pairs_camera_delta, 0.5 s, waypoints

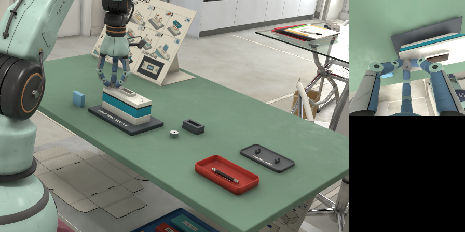R -189 -106 1575, -10 91 40, 1 40 -92, 19, tips 0 -18 146, 15 9 146, -15 8 147. Base. Camera 629, 10 -91 -40

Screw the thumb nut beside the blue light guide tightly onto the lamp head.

position x=+1 y=-1 z=+0 rotation rx=+2.1 ry=-18.3 rz=-7.9 grip=+8 thumb thumb_x=+0 thumb_y=-5 thumb_z=+0 index index_x=+4 index_y=+2 index_z=+0 middle middle_x=-4 middle_y=+3 middle_z=+0 | base forward=+0 left=+0 turn_left=+0.0
